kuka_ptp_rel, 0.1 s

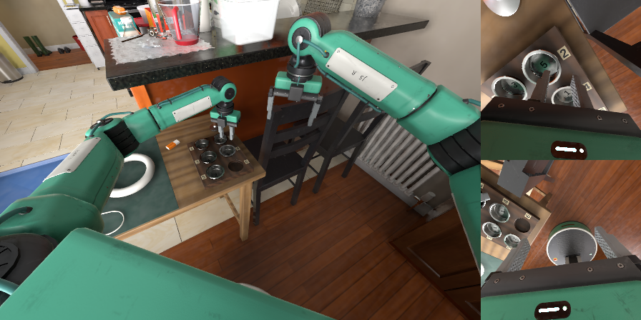R joints 91 11 -72 80 -92 108 -110, 613 17 251, 0 0 -100, 0 -100 0, 110. L joints 72 36 -69 78 73 -97 36, 695 258 60, 0 0 -100, -4 -100 0, 36. Torso joints 550. Camera 132 25 560, 65 20 -74, 29 -96 0

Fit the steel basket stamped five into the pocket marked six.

L: PTP_REL {A1 -0.26, A2 0.08, A3 -0.05, A4 -0.08, A5 -0.10, A6 0.29, A7 -0.39}
